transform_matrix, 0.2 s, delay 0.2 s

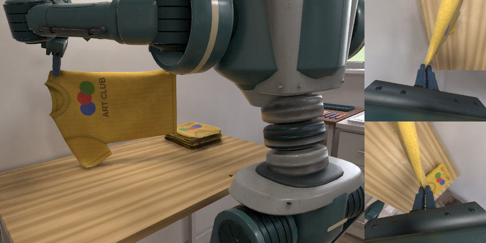R 510 -21 1133, 29 -12 -95, 90 -31 32, 4. L 644 340 1136, 38 9 -92, -88 33 -33, 4. Base. Camera -388 488 1186, 83 -51 -23, -53 -85 -2
right matrix: 0.336 0.895 0.294 0.510 0.942 -0.315 -0.117 -0.021 -0.012 0.316 -0.949 1.133; gripper: 0.004
left matrix: -0.270 -0.885 0.380 0.644 -0.940 0.327 0.092 0.340 -0.206 -0.332 -0.920 1.136; gripper: 0.004
base: 0.000 0.000 0.000

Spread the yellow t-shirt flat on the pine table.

right matrix: 0.147 0.920 0.363 0.572 0.989 -0.134 -0.060 -0.026 -0.006 0.368 -0.930 1.151; gripper: 0.005
left matrix: -0.067 -0.912 0.404 0.632 -0.977 0.142 0.158 0.354 -0.201 -0.384 -0.901 1.153; gripper: 0.005
